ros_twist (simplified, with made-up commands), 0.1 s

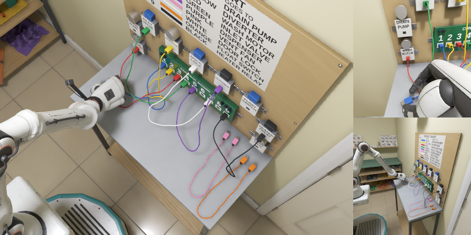R 653 248 50, 17 62 -77, 96 -28 -1, 17, tips 21 40 177, 21 93 178, 9 61 105, -14 57 94, -30 56 85. Base. Camera 362 -459 1368, 27 27 -92, 69 -72 -1

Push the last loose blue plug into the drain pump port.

twist: {linear: {x: 0.022, y: -0.010, z: -0.006}, angular: {x: -0.02, y: 0.04, z: 0.50}}
gripper: {position: 0.017}
thumb: {thumb_x: 0.000, thumb_y: 0.000, thumb_z: 0.000}
index: {index_x: 0.000, index_y: 0.000, index_z: 0.000}
middle: {middle_x: 0.000, middle_y: 0.000, middle_z: 0.000}
ring: {ring_x: 0.000, ring_y: 0.000, ring_z: 0.000}
little: {little_x: 0.000, little_y: 0.000, little_z: 0.000}
cmd_vel: {linear: {x: 0.000, y: 0.000}, angular: {z: 0.00}}
